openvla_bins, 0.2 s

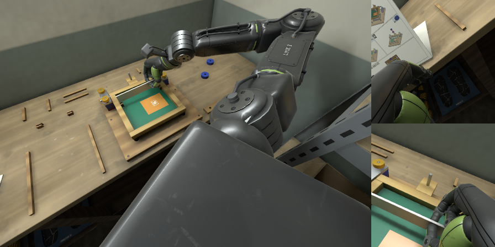R -146 -156 553, -33 68 66, -61 -68 40, 0, tips 19 37 106, 19 52 108, 7 45 63, -10 43 56, -22 42 51. L -454 391 237, 1 54 84, 54 71 -46, 96, tips 15 12 123, 21 -106 124, 4 -106 125, -13 -107 122, -28 -104 102. Base. Head -57 57. Camera 1259, 0 -54 -84

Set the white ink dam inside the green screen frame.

129 129 129 128 128 128 1 128 128 128 128 128 128 128 128 128 128 128 128 128 128 128 128 128 128 128 128 128 255 128 128 128 128 128 128 128 128 128 128 128 128 128 128 128 128 128 128 128 128
